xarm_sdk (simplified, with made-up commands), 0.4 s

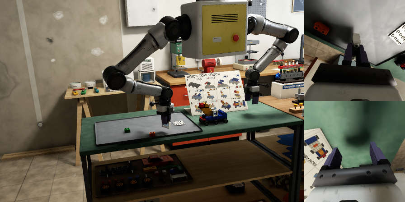R 140 -400 922, 0 0 -100, -98 18 0, 76. L 151 229 894, 0 0 -100, 28 -96 0, 15. Camera -1247 892 1436, 89 -37 -26, -40 -92 -6
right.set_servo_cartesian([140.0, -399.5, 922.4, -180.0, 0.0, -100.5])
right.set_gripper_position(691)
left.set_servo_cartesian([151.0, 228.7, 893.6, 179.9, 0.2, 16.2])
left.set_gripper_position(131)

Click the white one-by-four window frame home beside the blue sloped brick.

right.set_servo_cartesian([140.0, -400.1, 922.7, -180.0, -0.1, -100.6])
left.set_servo_cartesian([150.2, 145.3, 938.1, 179.9, 0.2, 10.1])
left.set_gripper_position(0)
